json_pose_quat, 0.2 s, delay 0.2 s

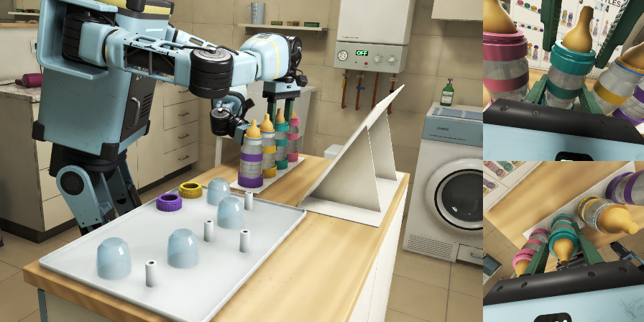R 505 -63 143, -2 1 -100, -64 -77 0, 59. L 506 -63 76, 88 -44 -18, -44 -90 0, 57. Base. Camera 509 -1300 416, -8 95 -31, 99 10 5
{"right": {"position": [0.505, -0.063, 0.143], "rotation": [0.001, -0.940, 0.342, 0.009], "gripper": 0.059}, "left": {"position": [0.506, -0.063, 0.076], "rotation": [0.145, 0.747, -0.175, 0.625], "gripper": 0.057}, "base": [0.000, 0.000, 0.000]}

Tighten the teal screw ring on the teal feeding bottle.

{"right": {"position": [0.504, -0.064, 0.142], "rotation": [-0.008, -0.765, 0.644, 0.009], "gripper": 0.054}, "left": {"position": [0.507, -0.063, 0.077], "rotation": [0.141, 0.746, -0.175, 0.627], "gripper": 0.047}}
